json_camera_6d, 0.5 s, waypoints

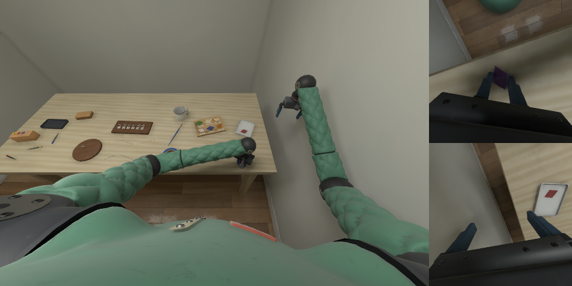R 444 -165 869, 0 58 82, -99 -11 8, 110. L 172 133 912, 0 57 82, -85 -43 31, 32. Camera 835, 0 -57 -82
{"right": {"position": [0.444, -0.165, 0.869], "rotation": [-0.136, 0.810, -0.570, -0.991, -0.110, 0.081], "gripper": 0.110}, "left": {"position": [0.172, 0.133, 0.912], "rotation": [-0.529, 0.697, -0.484, -0.848, -0.432, 0.306], "gripper": 0.032}}

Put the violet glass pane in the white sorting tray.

{"right": {"position": [0.444, -0.165, 0.870], "rotation": [-0.136, 0.810, -0.570, -0.991, -0.108, 0.082], "gripper": 0.110}, "left": {"position": [0.179, 0.083, 0.899], "rotation": [-0.538, 0.694, -0.478, -0.843, -0.438, 0.312], "gripper": 0.029}}
